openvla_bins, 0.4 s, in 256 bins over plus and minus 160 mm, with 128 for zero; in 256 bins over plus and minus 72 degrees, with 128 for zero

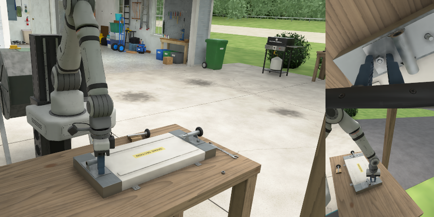R -210 204 964, -5 95 31, -29 -31 91, 21. Base. Camera 563, 6 -95 -31

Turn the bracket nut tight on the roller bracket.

128 128 128 128 127 128 16 128 128 128
